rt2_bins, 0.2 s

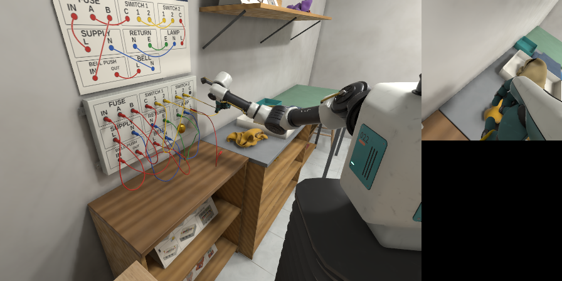R 433 -707 1003, 21 -3 -98, -27 -96 -2, 10, tips 16 29 106, 18 65 108, 7 44 74, -10 40 66, -21 39 60. Base. Camera 347 386 1404, 10 -88 -47, -99 -12 0

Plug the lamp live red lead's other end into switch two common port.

0 131 139 135 135 124 128 156 125 113 136 127 140 137 128 128 128 128 128 128 128 128 128 128 128 128
